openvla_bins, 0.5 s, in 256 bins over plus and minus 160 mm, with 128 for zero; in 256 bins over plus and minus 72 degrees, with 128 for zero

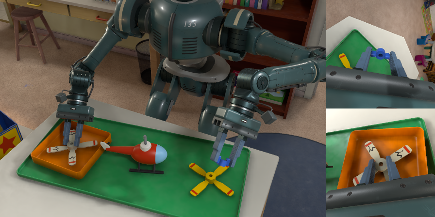R -298 109 1139, -11 99 -12, -98 -9 16, 27. L 150 127 873, -35 94 0, -85 -32 -41, 42. Base. Camera 848, -3 -77 -64

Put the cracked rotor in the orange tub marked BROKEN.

128 134 133 128 128 128 116 128 128 128 128 128 128 90 128 128 128
